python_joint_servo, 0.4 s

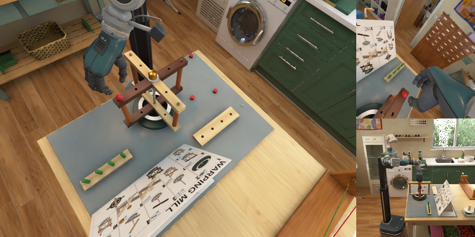R joints 107 47 -112 107 68 -98 124, 546 -239 320, 0 1 -100, 42 -91 -1, 33, tips 15 23 124, 21 71 125, 4 71 125, -12 72 122, -28 74 109. Torso joints 899. Base. Camera 861 -227 726, -35 24 -91, 41 91 9
arm.servo_j([1.864, 0.813, -1.958, 1.863, 1.180, -1.711, 2.158])
arm.gripper.move(0.033)
arm.move_thumb(0.015, 0.023, 0.124)
arm.move_index(0.021, 0.071, 0.125)
arm.move_middle(0.004, 0.071, 0.125)
arm.move_ring(-0.012, 0.072, 0.122)
arm.move_little(-0.028, 0.074, 0.109)
torso.move(0.899)
base.move(0.000, 0.000, 0.000)

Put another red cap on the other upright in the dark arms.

arm.servo_j([1.863, 0.814, -1.958, 1.863, 1.179, -1.710, 2.157])
arm.move_index(0.021, 0.070, 0.125)
arm.move_little(-0.028, 0.073, 0.109)
base.move(-0.001, -0.006, 0.033)
